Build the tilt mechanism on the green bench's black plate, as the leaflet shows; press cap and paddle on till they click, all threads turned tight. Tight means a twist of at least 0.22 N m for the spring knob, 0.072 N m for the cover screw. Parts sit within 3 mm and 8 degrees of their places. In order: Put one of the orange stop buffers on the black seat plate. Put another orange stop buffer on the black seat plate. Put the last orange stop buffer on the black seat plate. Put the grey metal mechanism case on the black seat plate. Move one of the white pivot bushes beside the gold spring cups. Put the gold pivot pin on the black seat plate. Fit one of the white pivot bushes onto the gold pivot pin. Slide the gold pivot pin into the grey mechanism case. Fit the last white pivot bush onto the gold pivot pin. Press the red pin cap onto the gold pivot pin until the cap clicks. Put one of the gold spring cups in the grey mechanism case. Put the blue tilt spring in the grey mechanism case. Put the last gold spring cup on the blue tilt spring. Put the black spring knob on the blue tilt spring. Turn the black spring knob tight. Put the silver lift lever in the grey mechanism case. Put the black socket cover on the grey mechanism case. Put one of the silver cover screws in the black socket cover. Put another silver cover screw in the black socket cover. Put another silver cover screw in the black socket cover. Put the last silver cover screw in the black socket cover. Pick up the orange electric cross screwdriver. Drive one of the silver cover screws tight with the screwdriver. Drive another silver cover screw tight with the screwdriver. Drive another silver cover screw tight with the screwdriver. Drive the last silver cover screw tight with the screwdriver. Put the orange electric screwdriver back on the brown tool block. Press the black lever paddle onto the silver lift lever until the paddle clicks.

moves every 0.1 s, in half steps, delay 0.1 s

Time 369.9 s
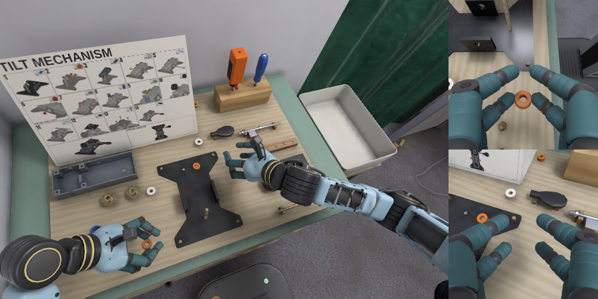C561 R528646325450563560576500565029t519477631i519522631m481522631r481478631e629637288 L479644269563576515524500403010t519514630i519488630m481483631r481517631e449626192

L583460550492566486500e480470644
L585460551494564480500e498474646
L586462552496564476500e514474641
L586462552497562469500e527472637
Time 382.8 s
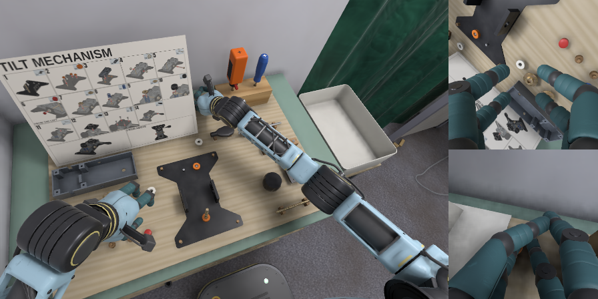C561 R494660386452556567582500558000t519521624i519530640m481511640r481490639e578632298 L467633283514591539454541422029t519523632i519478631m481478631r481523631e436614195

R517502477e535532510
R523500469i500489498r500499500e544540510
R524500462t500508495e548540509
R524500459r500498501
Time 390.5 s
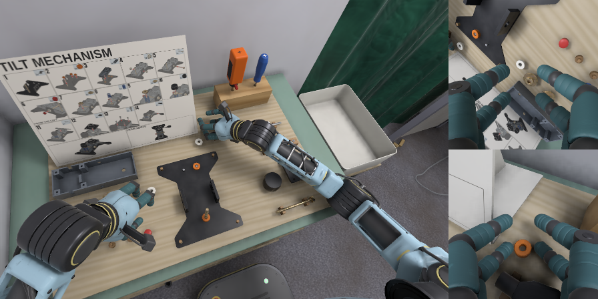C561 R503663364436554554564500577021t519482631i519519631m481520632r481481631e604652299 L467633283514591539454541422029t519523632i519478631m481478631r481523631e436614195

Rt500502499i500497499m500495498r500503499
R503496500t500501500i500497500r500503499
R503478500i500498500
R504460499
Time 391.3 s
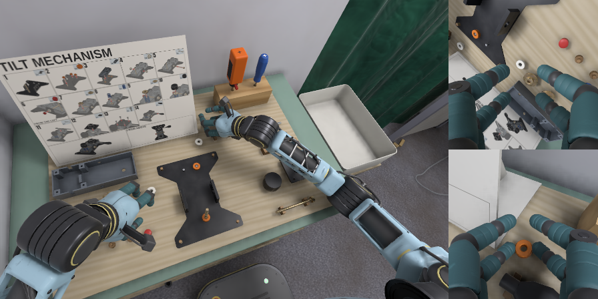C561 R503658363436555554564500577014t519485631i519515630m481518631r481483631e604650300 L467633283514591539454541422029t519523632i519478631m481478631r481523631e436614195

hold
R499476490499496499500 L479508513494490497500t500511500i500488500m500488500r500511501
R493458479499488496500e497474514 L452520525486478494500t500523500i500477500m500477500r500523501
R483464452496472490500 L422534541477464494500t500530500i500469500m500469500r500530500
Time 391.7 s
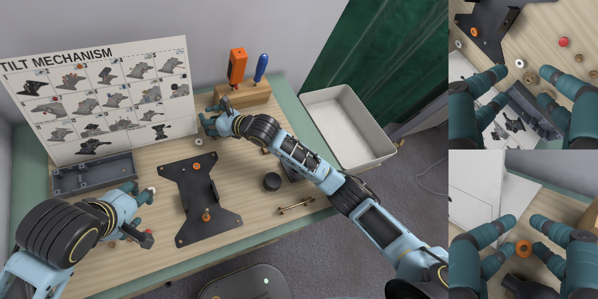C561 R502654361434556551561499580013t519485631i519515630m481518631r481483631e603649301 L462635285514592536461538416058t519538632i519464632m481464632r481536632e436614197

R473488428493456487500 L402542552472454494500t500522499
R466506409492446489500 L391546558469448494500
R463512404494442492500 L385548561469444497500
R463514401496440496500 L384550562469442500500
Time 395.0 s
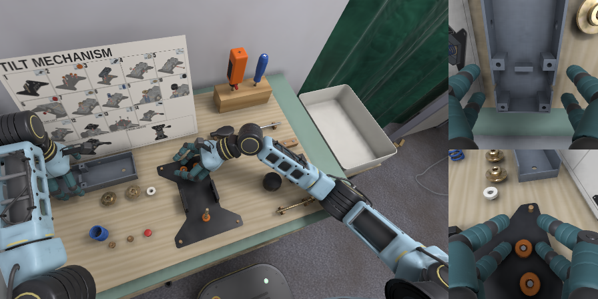C561 R486662321419556484482502598029t519478631i519523630m481522631r481478631e598651297 L415661308500600500535500406093t519555631i519445631m481445631r481555631e447617240

L504524499
L504510499
hold
hold
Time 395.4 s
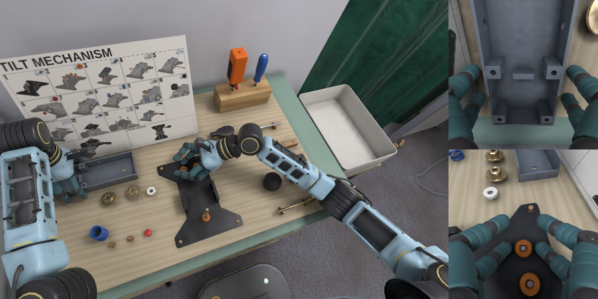C561 R486662321419556484482502598029t519478631i519523630m481522631r481478631e598651297 L415664308500600500535500406093t519555631i519445631m481445631r481555631e447619239

Lt500495500i500504500m500504500r500495500
hold
Lt500495500i500504500m500504500r500495500
Lt500495500i500504500m500504500r500495500
Lt500495500i500504500m500504500r500495500
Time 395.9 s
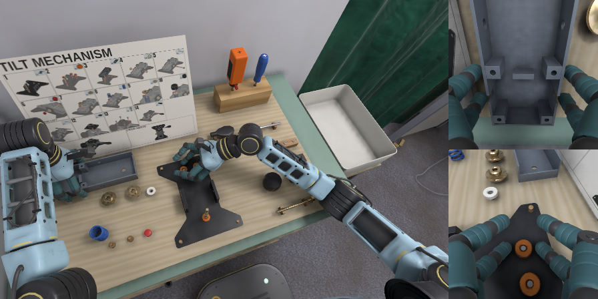C561 R486662321419556484482502598029t519478631i519523630m481522631r481478631e598651297 L415664308500600500535500406085t519549631i519449631m481449631r481550631e447619239

Lt500495500i500504500m500504500r500495500
Lt500495500i500504500m500504500r500495500
Lt500499500i500504500m500504500r500495500
Lt500501500i500504500m500504500r500495500
Lt500494500i500507500m500507500r500493500
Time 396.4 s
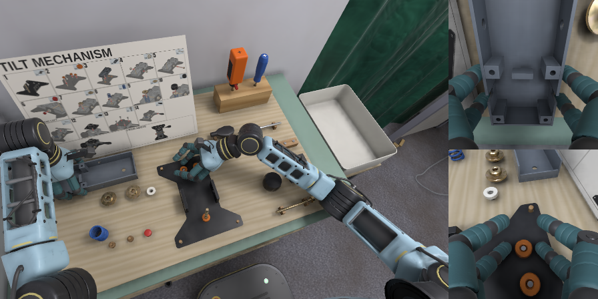C561 R486662321419556484482502598029t519478631i519523630m481522631r481478631e598651297 L415664308500600500535500406074t519544631i519454631m481454631r481544631e447619239

Lt500483499i500522499m500522499r500478498
Lt500474497i500536495m500536495r500464494
L503486497t500473496i500539493m500539493r500461492
L503466497
L504458499m500539493
L506466497
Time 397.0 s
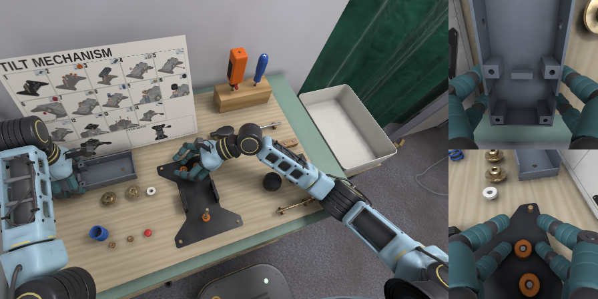C561 R486662321419556484482502598029t519478631i519523630m481522631r481478631e598651297 L415660308500600500535500406071t519542631i519455631m481455631r481542631e447618240

L506476497
hold
L503492497
hold
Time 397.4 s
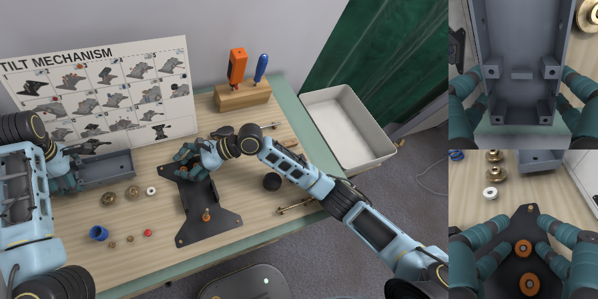C561 R486662321419556484482502598029t519478631i519523630m481522631r481478631e598651297 L415658308499600500535500406071t519542631i519455631m481455631r481542631e447617240

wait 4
R506476497 L514466497501506499500
R511452494501498501500t500493500i500506500m500507500r500493500 L530442499501516499500
R535440487500490503500t500484500i500515500m500516500r500484500 L569432501501538499500
R564442479499482504500 L609442504500558497500
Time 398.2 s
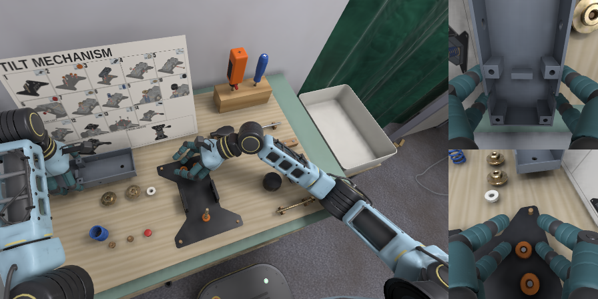C561 R487658321419556484481501598035t519474631i519525631m481525631r481474631e599650299 L417653309499600500529500404071t519542631i519455631m481455631r481542631e447615239

R593446472497472506500i500510500r500490500e559498514 L639452506500574497500e497500494
R610446466497466506500e544500510 L648456507500580497500e500484500
R619446461497464508500e572504507 L651456507500582497500e504462507
R620446459494464511500 L651458507500582497500e510452513
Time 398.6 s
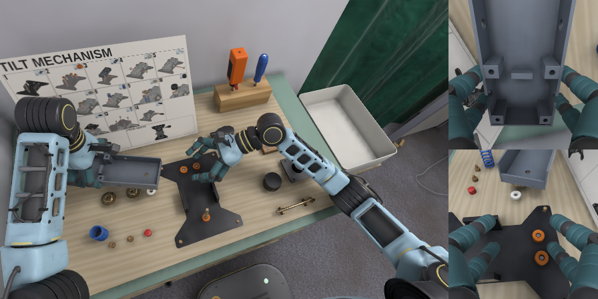C561 R503648316421553470466502594059t519462631i519537631m481538631r481462631e610651300 L440645311499600500486500401071t519542631i519455631m481455631r481542631e446613238

R617448462494466514500 L650458509499584496500e520448523
R610450463494468514500 L650458509499584496500e530446535
R591460469496472513500 L650458509499582496500e538454544
R571470475496478510500 L650456509500582497500e544454544
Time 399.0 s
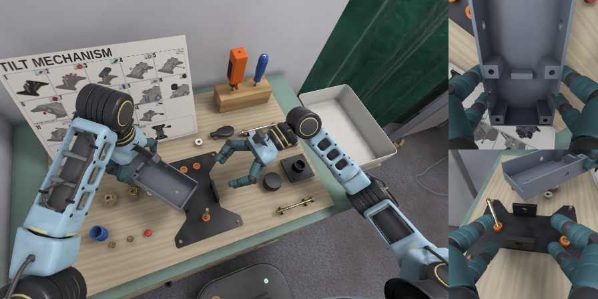C561 R522639309424546455449500586059t519462631i519537631m481538631r481462631e622652299 L466638313500600500440500420071t519542631i519455631m481455631r481542631e449604242

R544480484497486506500 L646458507500580497500e552456550
L636466506500576497500e554466548
L600496504499556499500e541488538
L558524501500532497500e520506523
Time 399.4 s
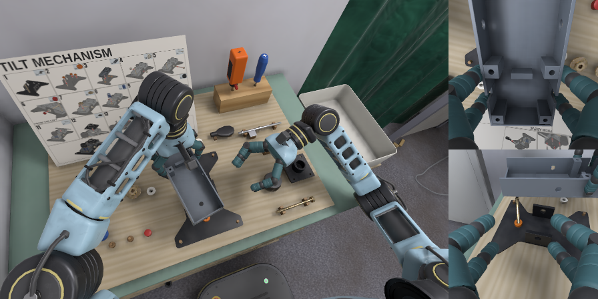C561 R530636307426543448443500582059t519462631i519537631m481538631r481462631e625652299 L491632314500600500410500457071t519542631i519455631m481455631r481542631e457598250

L523530500
L507516499500504497500
hold
hold
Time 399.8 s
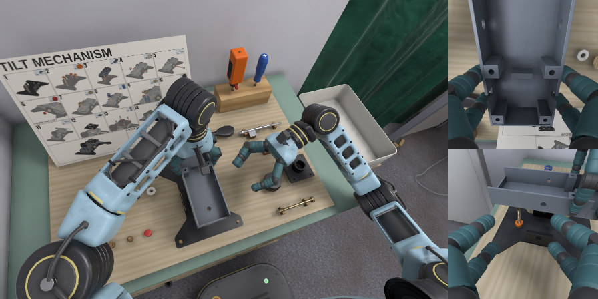C561 R530636307426543448442500582059t519462631i519537631m481538631r481462631e625652299 L495637315501600500406501465071t519542631i519455631m481455631r481542631e458600250

L503496497497500500500
hold
L499498499
L497502500497500500500
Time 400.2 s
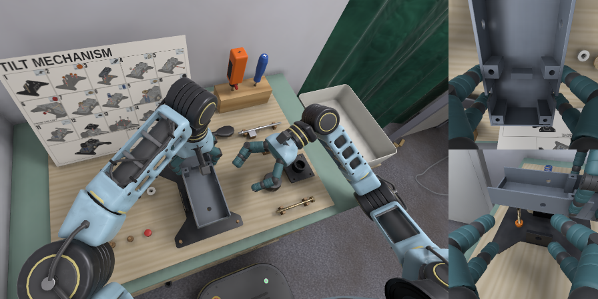C561 R530636307426543448442500582059t519462631i519537631m481538631r481462631e625652299 L496637315501600499406501465071t519542631i519455631m481455631r481542631e458600251

L496508499
L497512500497500500500
L499512499497500500500
L501514499
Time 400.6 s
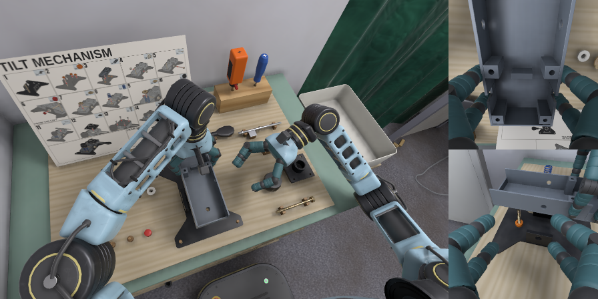C561 R530636307426543448442500582059t519462631i519537631m481538631r481462631e625652299 L495639315501600498406500465071t519542631i519455631m481455631r481542631e458601251

L500522497
L500536497
L500546497
L503550497
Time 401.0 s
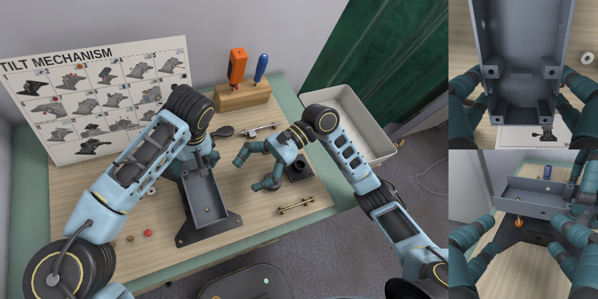C561 R530636307426543448442500582059t519462631i519537631m481538631r481462631e625652299 L495644315501600498406500465071t519542631i519455631m481455631r481542631e457604251

L501542499
L500530497
L500522497
L501524496
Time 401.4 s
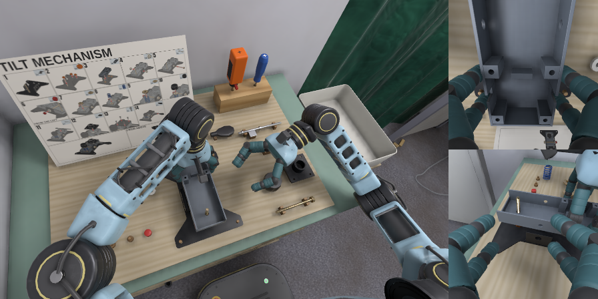C561 R530636307426543448442500582059t519462631i519537631m481538631r481462631e625652299 L495652316501600498406500465071t519542631i519455631m481455631r481542631e457607251

L500530497
L501536499
L501532499
hold
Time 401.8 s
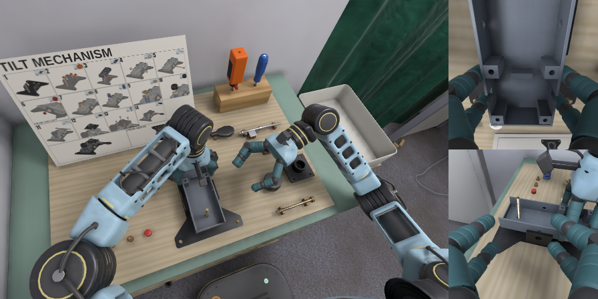C561 R530636307426543448442500582059t519462631i519537631m481538631r481462631e625652299 L495658315501600498406500465071t519542631i519455631m481455631r481542631e456610251

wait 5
L500496497
hold
L499496499
hold
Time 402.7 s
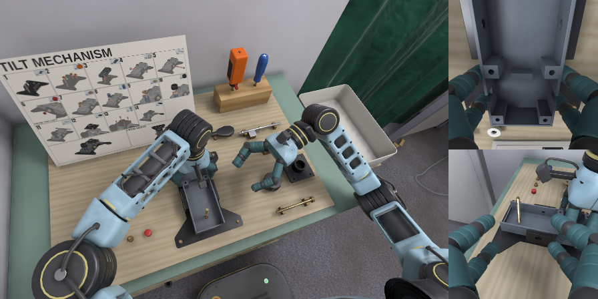C561 R530636307426543448442500582059t519462631i519537631m481538631r481462631e625652299 L495660315501600498406500465071t519542631i519455631m481455631r481542631e456611250

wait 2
L501498496t500481497i500530496m500530496r500471495
Lt500493500i500510500m500510500r500490500
Lt500501500i500499500m500499500r500501500
Lt500503500i500497500m500497500r500503500
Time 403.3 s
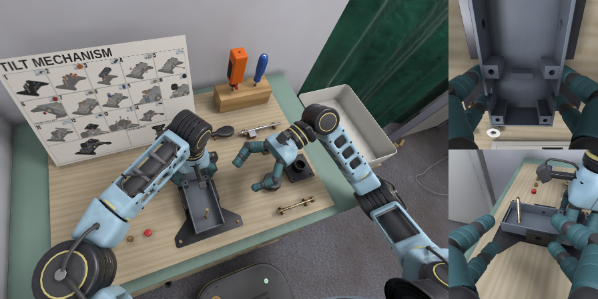C561 R530636307426543448442500582059t519462631i519537631m481538631r481462631e625652299 L495660315501600498406500465073t519543631i519454631m481454631r481543631e456611250

L501498499t500505500i500496500m500496500r500505500
Lt500512500i500490500m500490500r500511500
Lt500510500i500492500m500492500
Lt500505500i500497500m500497500r500506500
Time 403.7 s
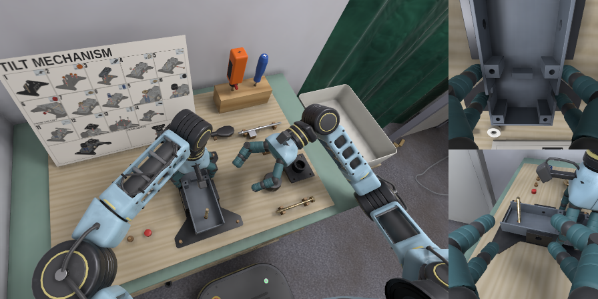C561 R530636307426543448442500582059t519462631i519537631m481538631r481462631e625652299 L495660315501600498406500465089t519552631i519447631m481447631r481550631e456611251

hold
hold
L500472497e501480499
L500446497
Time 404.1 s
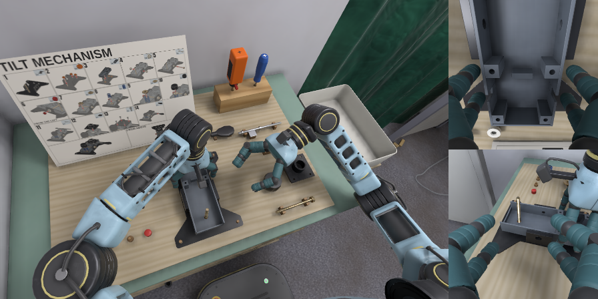C561 R530636307426543448442500582059t519462631i519537631m481538631r481462631e625652299 L495659315501600497406500465092t519554631i519446631m481446631r481554631e456610251

L500422497
L501418501503494500500t500494500i500505500m500505500r500495500
L501434510507472499500t500488500i500511500m500511500r500489500
L503458520514446497500t500488500i500511500m500511500r500489500
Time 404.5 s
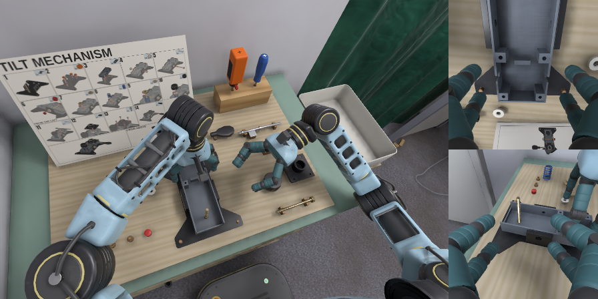C561 R530636307426543448442500582059t519462631i519537631m481538631r481462631e624652299 L495646316501600499408501460083t519549631i519450631m481450631r481550631e457604251

L503482528521426493500t500488500i500511500m500511500r500489500
L504496533524418490500t500488500i500511500m500511500r500489500
L504502533523416486500t500488500i500511500m500511500r500489500e489502489
L504504533523416483500t500488500i500511500m500512500r500489500
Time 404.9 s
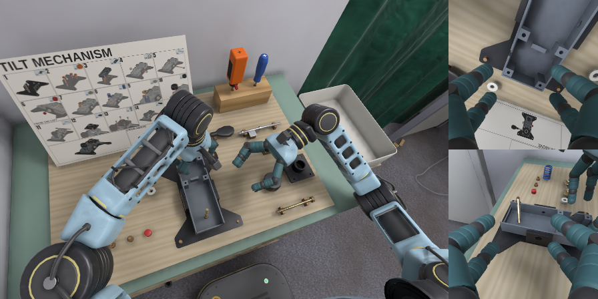C561 R530636307426543448442500582059t519462631i519537631m481538631r481462631e624652299 L495645322503599513436512424054t519533631i519463632m481463631r481537631e456604250

L504504533523418480500t500495500i500512500m500512500r500488500
L503506531523418477500t500495500i500505500m500505500r500495500
L503506531523418472500i500506500m500506500r500494500
L504506533523420469500t500496500i500505499m500505499r500495499
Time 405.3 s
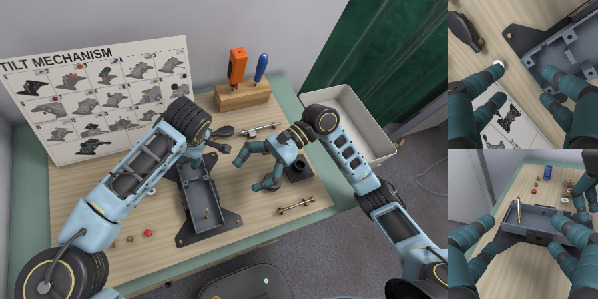C561 R530636307426543448442500582059t519462631i519537631m481538631r481462631e625652299 L496646328505596528483529406038t519526631i519472632m481472632r481528632e454606248

L504504533521420467500t500492498i500513497m500513497r500487497e490510490
L504504533520422463500t500499500i500502500m500501500r500499500
L504504533520424460500t500502500
L504506533520426458500i500496501r500504501
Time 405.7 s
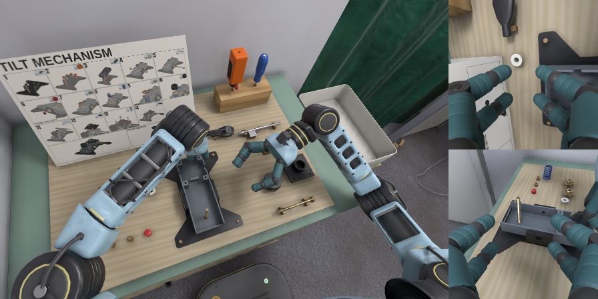C561 R530636307426543448442500582059t519462631i519537631m481538631r481462631e625652299 L497647335508590543535538414028t519523631i519478631m481478631r481522631e453608247

L504506533520426455500
L504506533518428451500m500499500
L504506533518430448500
L504506533517432446500
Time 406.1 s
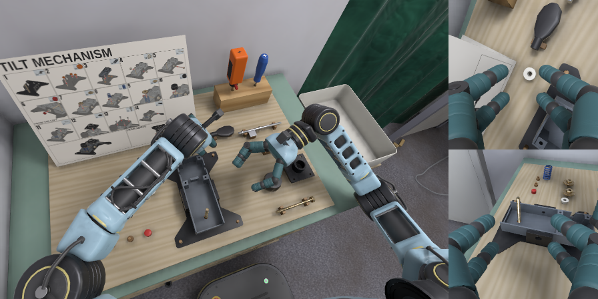C561 R530636307426543448442500582059t519462631i519537631m481538631r481462631e625652299 L497648342510582557577530444032t519525631i519476631m481475631r481524631e452613246

L504506533517434443500e499526499
L504512530516438445500
L503528523511456458500
L503544511509474475500
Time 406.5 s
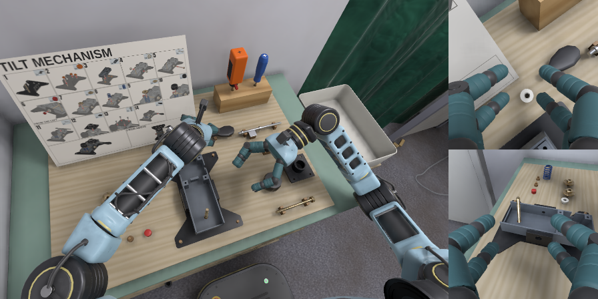C561 R530636307426543448442500582059t519462631i519537631m481538631r481462631e624653299 L498650348511572568598505479032t519525631i519476631m481475631r481524631e451618245

L500538503
L501520499501496496500
hold
hold
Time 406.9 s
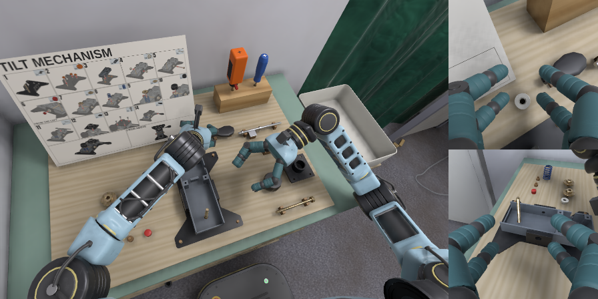C561 R530636307426543448442500582059t519462631i519537631m481538631r481462631e624653299 L498655348512571570599500484032t519525631i519476631m481475631r481524631e451621245

L499518499
L499536499
L499546499
L499540499
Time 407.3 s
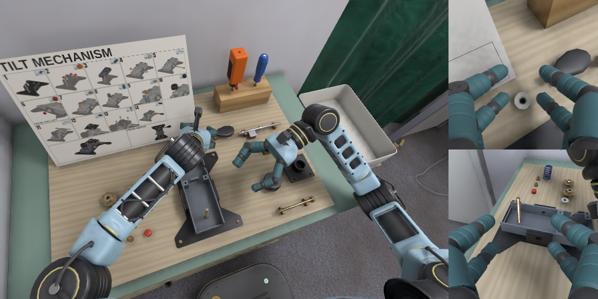C561 R530636307426543448442500582059t519462631i519537631m481538631r481462631e624653299 L498660348512571570599500483032t519525631i519476631m481475631r481524631e451623245

L500524497
L500512497
hold
hold
